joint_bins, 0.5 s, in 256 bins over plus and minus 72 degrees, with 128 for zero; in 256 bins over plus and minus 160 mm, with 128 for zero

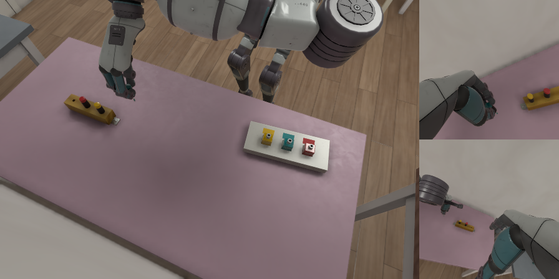R joints 104 64 -40 124 -106 102 -132, 625 -309 408, 0 0 -100, 100 0 0, 119, tips 21 -14 152, 30 130 154, 6 130 155. L joints 108 20 -78 94 42 -101 92, 818 -32 167, 2 -2 -100, -90 -44 -1, 7, tips 21 -45 153, 34 -72 155, 9 -73 154. Torso joints 409. Camera 1023 396 648, -37 -29 -88, -60 80 -1

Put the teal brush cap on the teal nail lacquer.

128 128 128 128 128 128 128 255 128 128 128 128 128 128 128 128 128 144 149 105 146 152 118 175 0 128 128 128 128 128 128 128 128 128 127
